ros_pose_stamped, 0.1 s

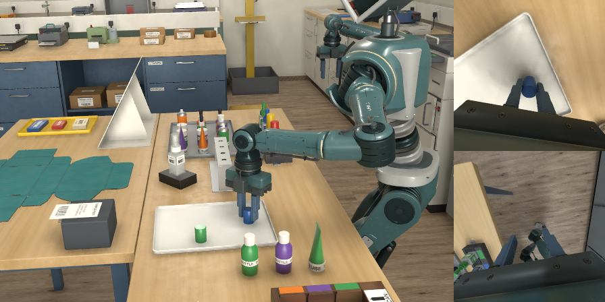R 308 -418 191, 0 0 -100, -82 -58 0, 52. L 249 519 28, 1 0 -100, -99 16 -1, 28. Base. Camera -236 1572 650, 43 -83 -36, -89 -45 -2
right_pose: {position: {x: 0.3082, y: -0.4180, z: 0.1907}, orientation: {x: -0.888, y: 0.460, z: 0.000, w: 0.001}}
right_gripper: {position: 0.0521}
left_pose: {position: {x: 0.2491, y: 0.5190, z: 0.0279}, orientation: {x: -0.647, y: 0.762, z: -0.002, w: 0.002}}
left_gripper: {position: 0.0276}
base: {forward: 0.0000, left: 0.0000, turn_left: 0.000}

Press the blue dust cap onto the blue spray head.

left_pose: {position: {x: 0.2490, y: 0.5189, z: 0.0280}, orientation: {x: -0.647, y: 0.762, z: -0.002, w: 0.002}}
left_gripper: {position: 0.0004}
base: {forward: -0.0001, left: 0.0001, turn_left: 0.000}
